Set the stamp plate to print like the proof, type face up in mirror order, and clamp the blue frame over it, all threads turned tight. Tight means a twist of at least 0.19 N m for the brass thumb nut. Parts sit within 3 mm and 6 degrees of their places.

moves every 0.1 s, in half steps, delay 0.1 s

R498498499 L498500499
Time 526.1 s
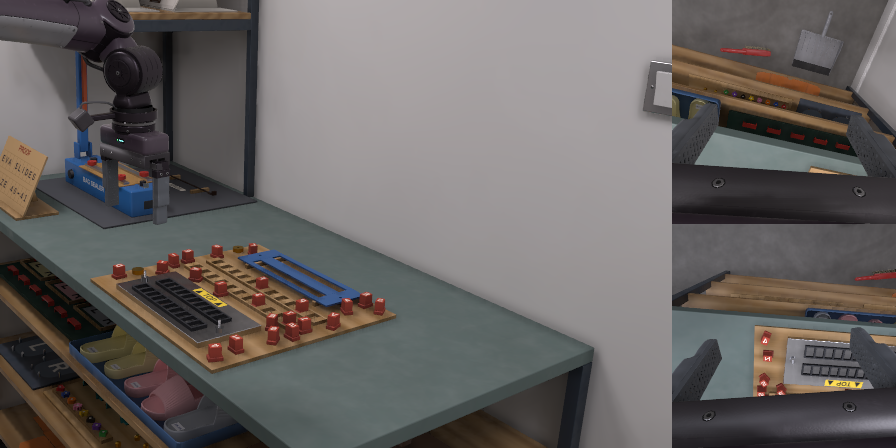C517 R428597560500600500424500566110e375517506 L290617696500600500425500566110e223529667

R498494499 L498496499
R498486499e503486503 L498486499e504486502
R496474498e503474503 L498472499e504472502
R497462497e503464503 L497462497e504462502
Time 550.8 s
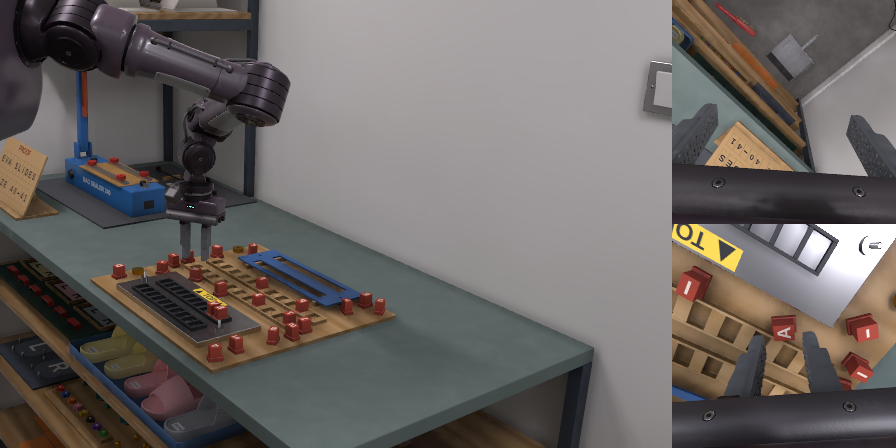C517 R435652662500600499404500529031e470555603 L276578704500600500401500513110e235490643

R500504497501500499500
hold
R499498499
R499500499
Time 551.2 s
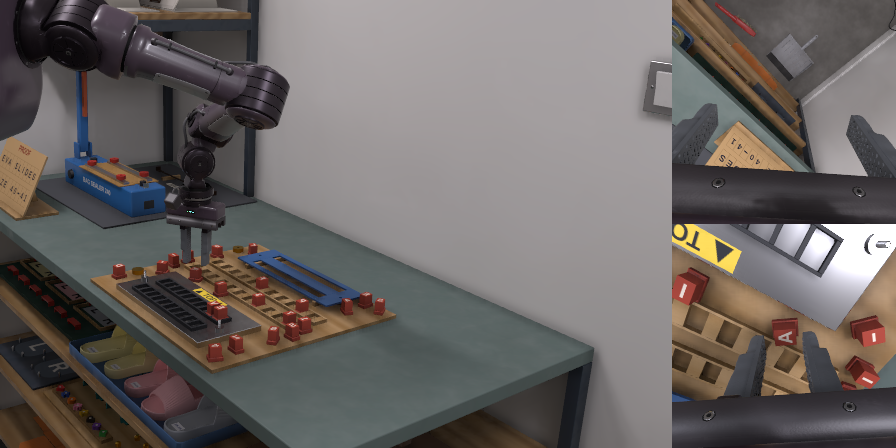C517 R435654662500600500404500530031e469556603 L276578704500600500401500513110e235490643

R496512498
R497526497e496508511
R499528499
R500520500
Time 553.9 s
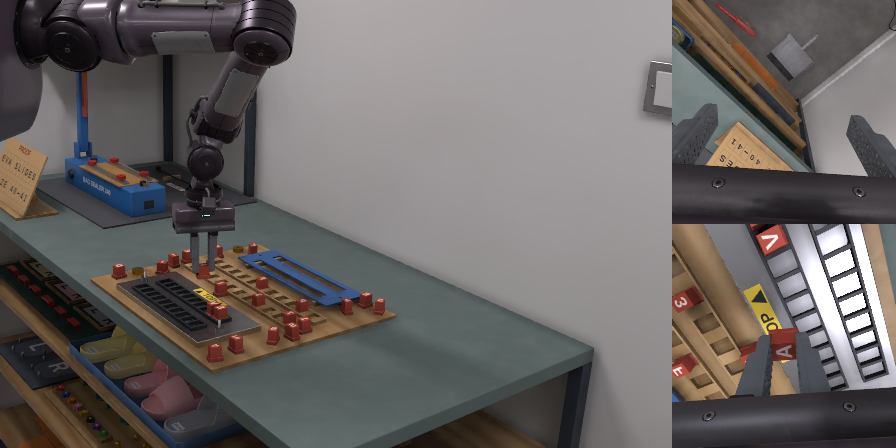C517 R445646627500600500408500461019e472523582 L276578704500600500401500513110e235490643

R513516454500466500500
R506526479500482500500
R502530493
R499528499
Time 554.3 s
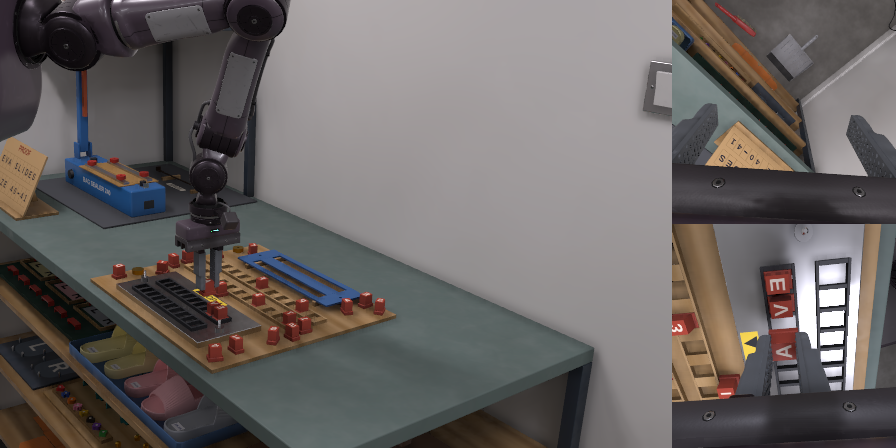C517 R448650616500600500422500437019e471517581 L276578704500600500401500513110e235490643

R500522497
R497512497
hold
hold
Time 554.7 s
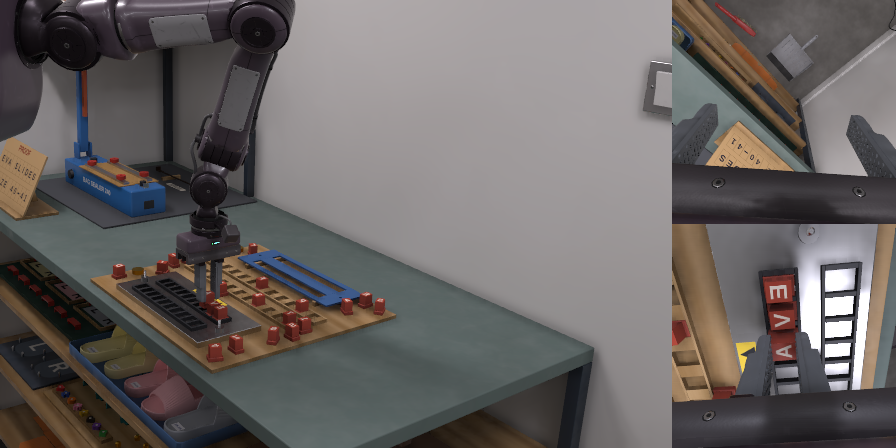C517 R448654616500600500422500437019e472521582 L276578704500600500401500513110e235490643

hold
R499502499
R500504500
R499506499
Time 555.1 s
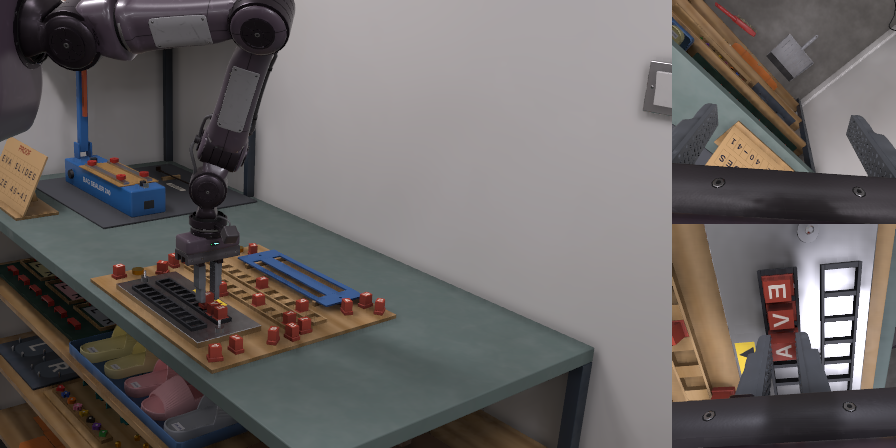C517 R448655616500600500422500437019e472522582 L276578704500600500401500513110e235490643

R499508499
R500510497
R500510497
hold
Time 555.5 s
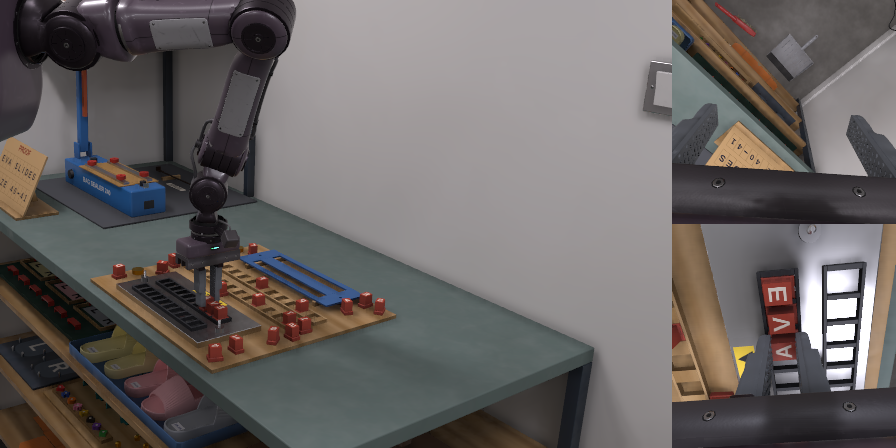C517 R448657616500600500422500437019e473524583 L276578704500600500401500513110e235490643

R499500499
hold
hold
R499498499501500499512
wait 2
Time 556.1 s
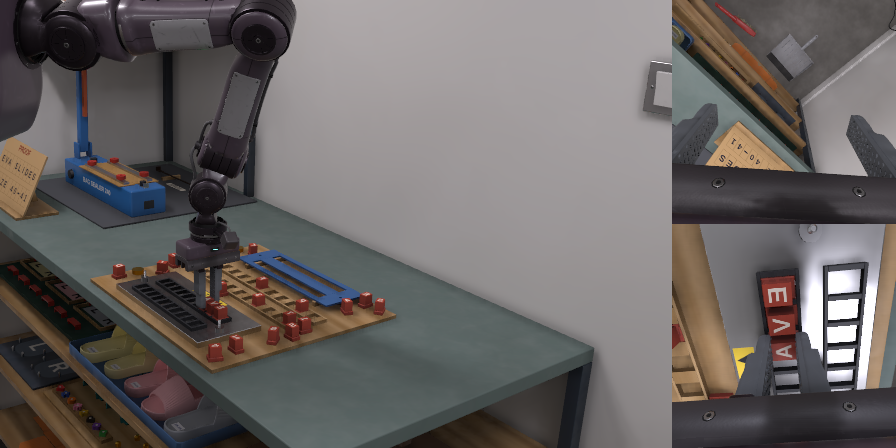C517 R448658616500600500422500437019e473524583 L276578704500600500401500513110e235490643

hold
R499500499
hold
hold
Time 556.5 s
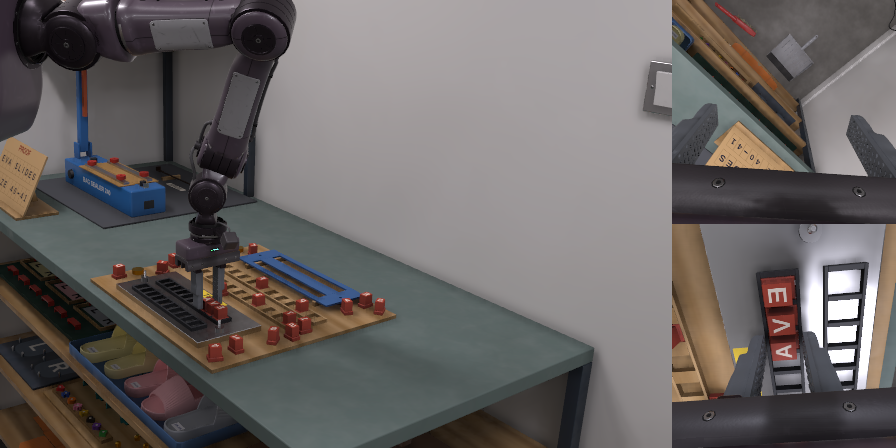C517 R448658616501600500422501437031e473524583 L276578704500600500401500513110e235490643

hold
R499476499
R500454497500498500500
R510460491500492500500
R522476480500482500500
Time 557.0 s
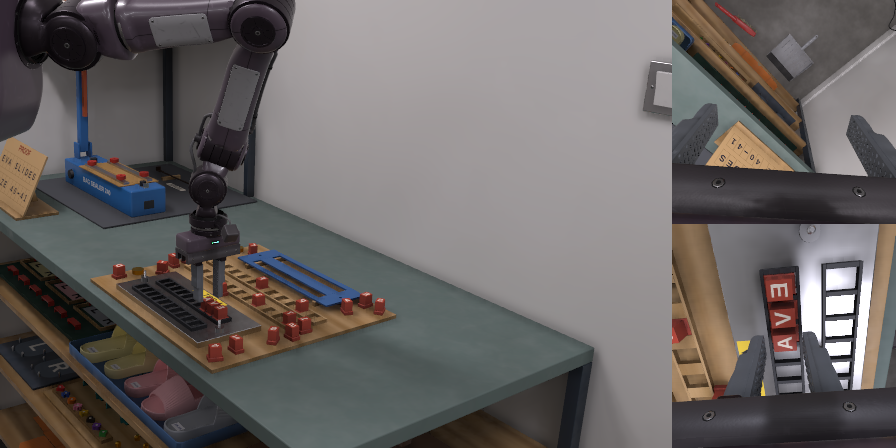C517 R448653616501600500423501436031e472520582 L276578704500600500401500513110e235490643

R543488464500470500500
R567496452500460500500e488468487
R583500443500454500500e489470491
R589500438500454500500
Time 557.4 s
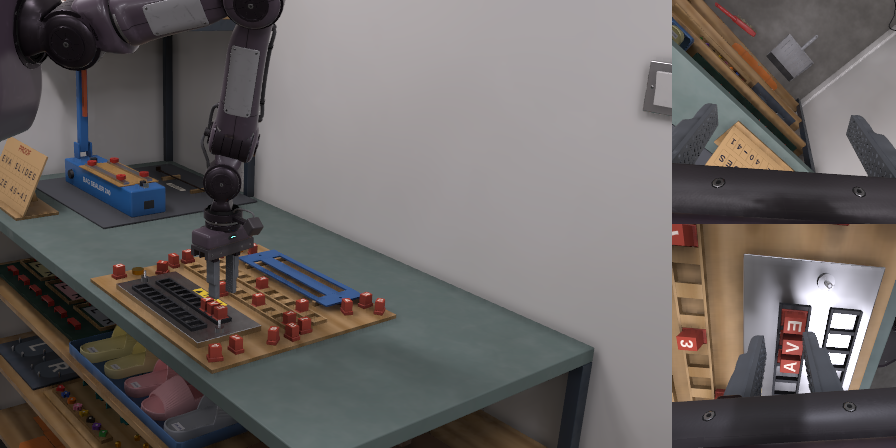C517 R458650609501600500438500421031e469511579 L276578704500600500401500513110e235490643

R582498438500454500500
R573500446500456500500
R552506462499466499500
R531512478499478499500
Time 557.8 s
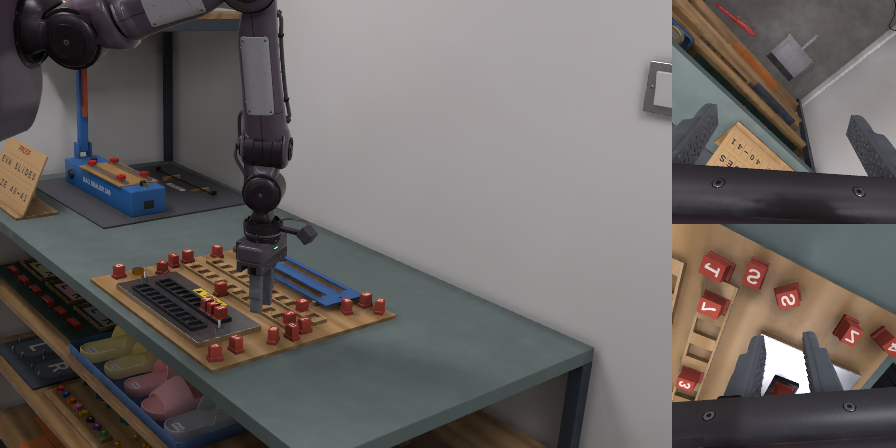C517 R476650596500600500469500405031e468507580 L276578704500600500401500513110e235490643

R513518488500488500500
R502520496
R497512497
hold
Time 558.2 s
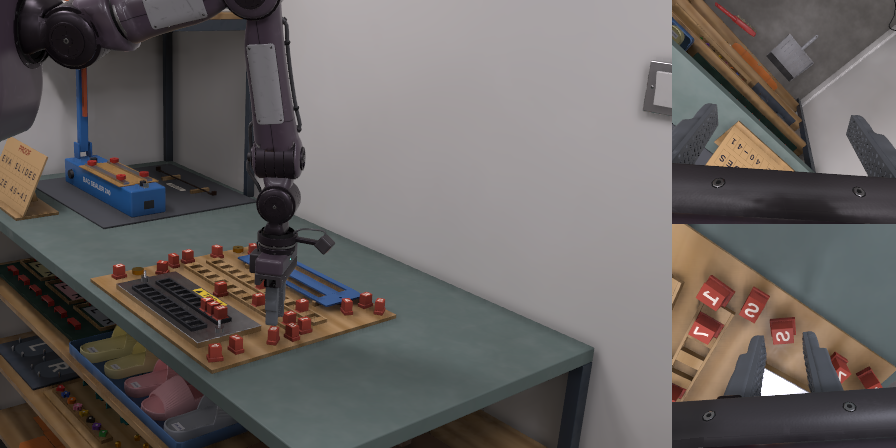C517 R481654594500600500480500402031e469510581 L276578704500600500401500513110e235490643

hold
R497498500
hold
hold
R497512500501500499500
